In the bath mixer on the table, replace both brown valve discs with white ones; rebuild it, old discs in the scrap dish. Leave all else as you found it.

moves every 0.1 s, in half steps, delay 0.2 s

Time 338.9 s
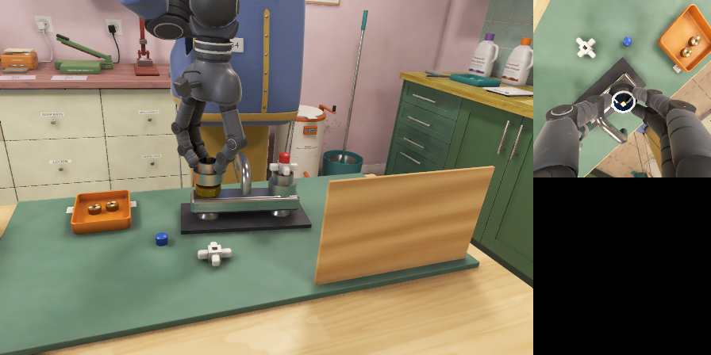C525 R480568410497600502417497556030t500473676i515525678m485526678e387444445

R501508502
R501508502
R501508504
R501508504
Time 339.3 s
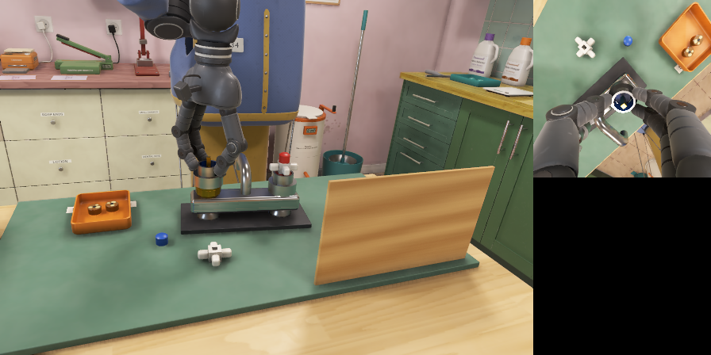C525 R480570410497600502417496556030t500473676i515525678m485526678e387445444

R503508503
R503508501
R501508502
R501508502
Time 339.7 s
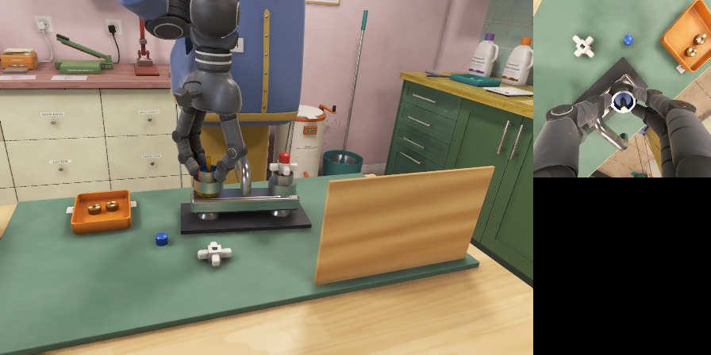C525 R480572410497600502417496556030t500473676i515525678m485526678e387447443

R501506504
R501506504
hold
hold
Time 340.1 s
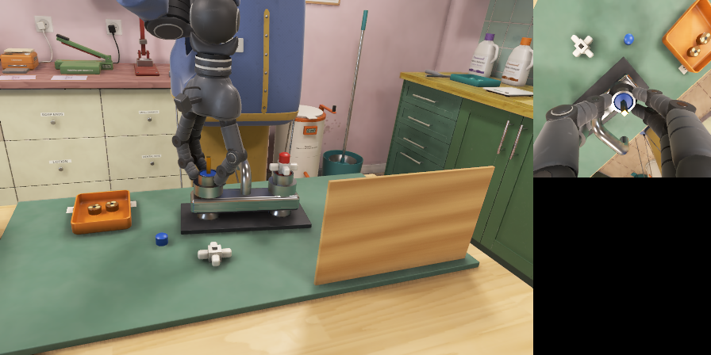C525 R480574410497600502417497556030t500473676i515525678m485526678e387448443

Rt500509497i500494498m500494498
Rt500503499i500498499m500498499
Rt500499500i500501500m500501500
Rt500498500i500502500m500502500
Rt500497500i500503500m500503500
Rt500496500i500504500m500504500
Rt500495500i500505500m500505500
Rm500503500
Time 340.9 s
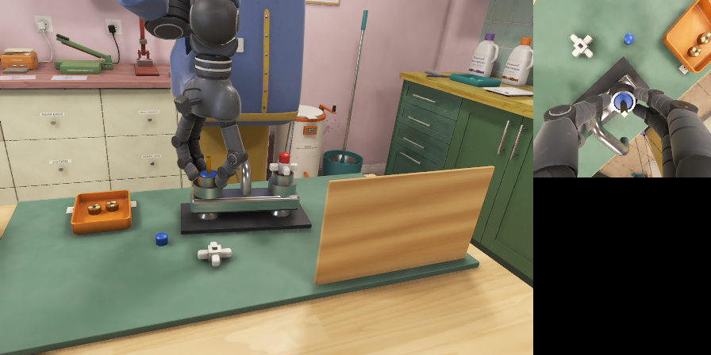C525 R480575410497600502417496556038t500469676i515529677m485530678e387448442

hold
hold
R503496501
R503486501
R501470502
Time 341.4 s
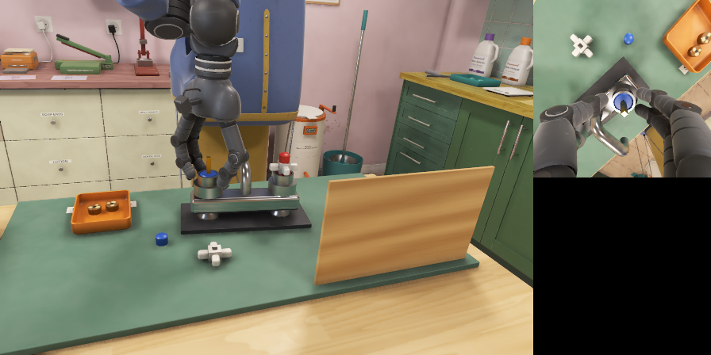C525 R480575410497600502417497556045t500466676i515533678m485533678e387448443

R501444502e495472517
R504424499e497462522
R506424487e505466519
R507442474
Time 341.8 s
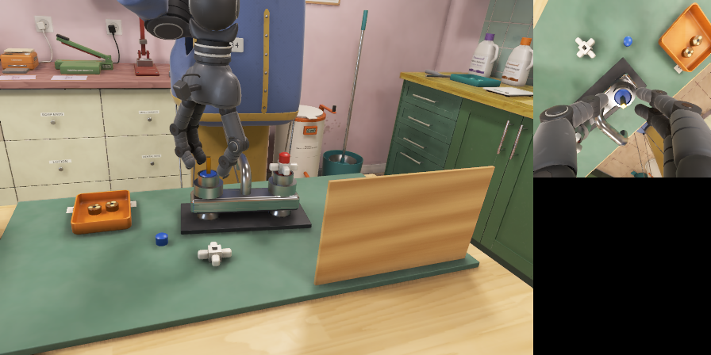C525 R480564410497600502417497556045t500466676i515533678m485533678e386443446

R508474459
R512504447
R513538438
R514560433e540538464
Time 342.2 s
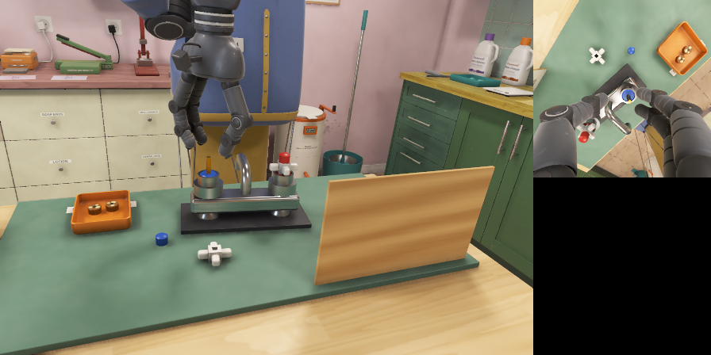C525 R481557403497600502417497556045t500466676i515533678m485533678e388440447

R513574436e539546462
R513580442e537552461
R509580450497498499500e532554465
R510572458497498499500
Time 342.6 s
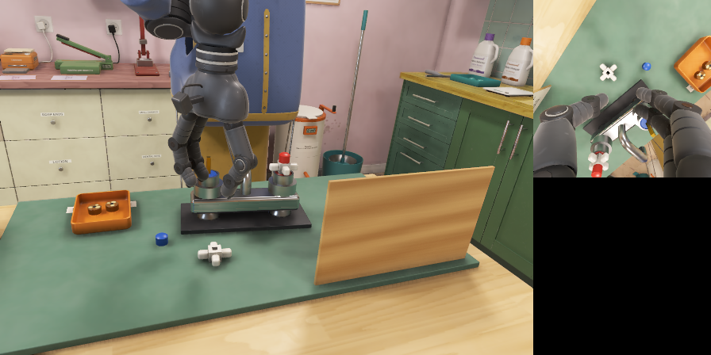C525 R484571388497600503417496556045t500466676i515533678m485533678e397446440

R506554475
R504532488
R504514499
hold
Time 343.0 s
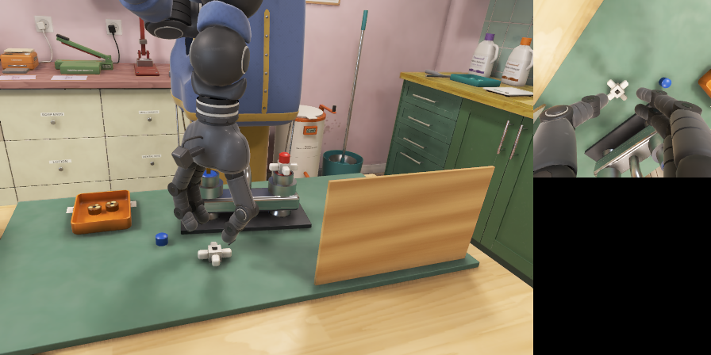C525 R485586380497600503417496555045t500466676i515533678m485533678e403457434

hold
R501496502
hold
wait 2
R503504501
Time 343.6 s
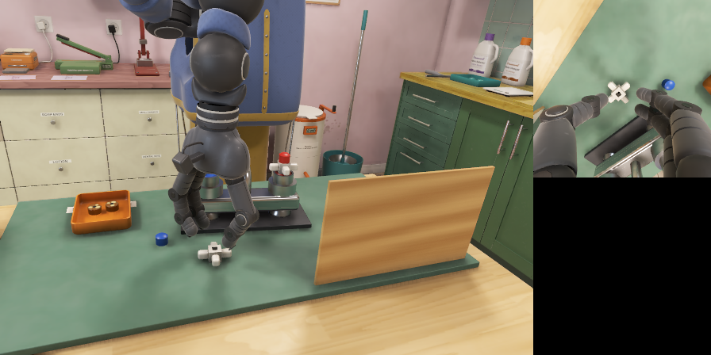C525 R486586380497600502417497555045t500466676i515533678m485533678e403457434

R503516501e497532486
R500528500e491548482
R498534501e494548483
R501528502
R501518504
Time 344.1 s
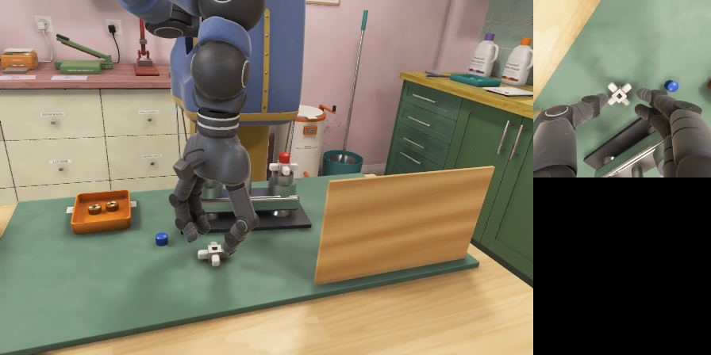C525 R485591379497600502417497555045t500466676i515533678m485533678e402464431

R501506504
R501500504
hold
Rt500504500i500497500m500497500
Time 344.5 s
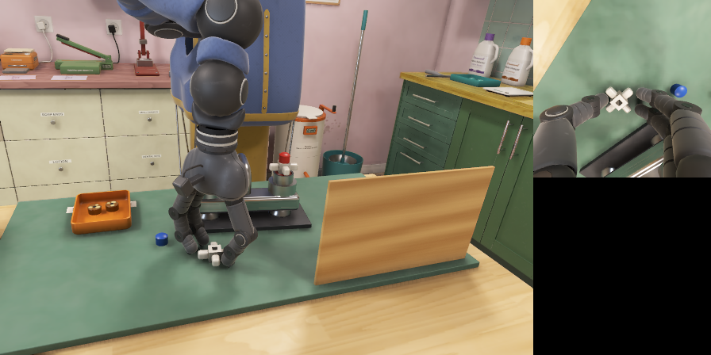C525 R485595379497600502417497555045t500466676i515533678m485533678e402466431

Ri500496500m500496500
Rt500504500m500496500
Rt500504500i500496500m500496500
Rt500504500m500496500
Rt500501500i500501500m500501500
